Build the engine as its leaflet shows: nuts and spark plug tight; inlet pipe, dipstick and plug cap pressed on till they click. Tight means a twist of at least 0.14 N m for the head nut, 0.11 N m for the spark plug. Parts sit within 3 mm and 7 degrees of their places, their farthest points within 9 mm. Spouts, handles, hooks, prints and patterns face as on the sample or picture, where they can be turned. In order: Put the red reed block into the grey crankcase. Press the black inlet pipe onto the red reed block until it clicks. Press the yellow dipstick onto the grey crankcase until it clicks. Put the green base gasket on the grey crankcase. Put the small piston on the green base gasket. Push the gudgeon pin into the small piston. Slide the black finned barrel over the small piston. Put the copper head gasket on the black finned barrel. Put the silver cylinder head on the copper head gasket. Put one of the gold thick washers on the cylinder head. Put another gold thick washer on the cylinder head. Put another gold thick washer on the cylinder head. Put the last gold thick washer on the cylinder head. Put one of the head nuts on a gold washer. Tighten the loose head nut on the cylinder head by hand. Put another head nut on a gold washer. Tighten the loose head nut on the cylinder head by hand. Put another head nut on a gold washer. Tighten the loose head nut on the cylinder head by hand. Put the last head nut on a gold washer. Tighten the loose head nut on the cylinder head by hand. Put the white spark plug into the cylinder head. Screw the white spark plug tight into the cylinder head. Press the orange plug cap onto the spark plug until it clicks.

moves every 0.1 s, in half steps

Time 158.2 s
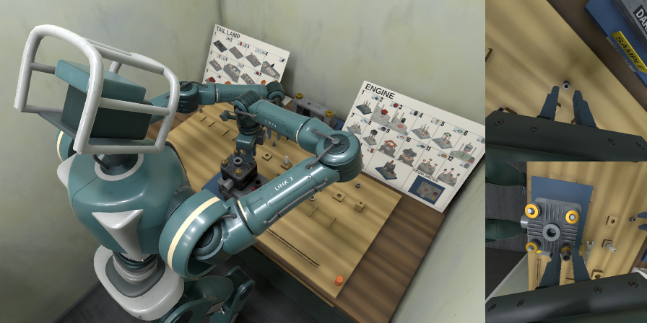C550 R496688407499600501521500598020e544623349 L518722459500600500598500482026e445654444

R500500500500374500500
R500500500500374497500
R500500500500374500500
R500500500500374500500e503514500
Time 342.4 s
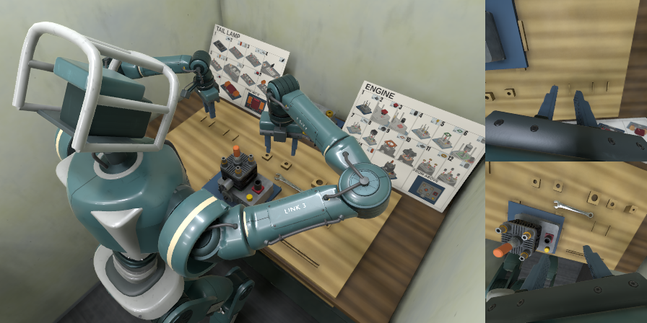C550 R518668394500600501598500481060e550620326 L459694466500600500447500585030e383644468

done
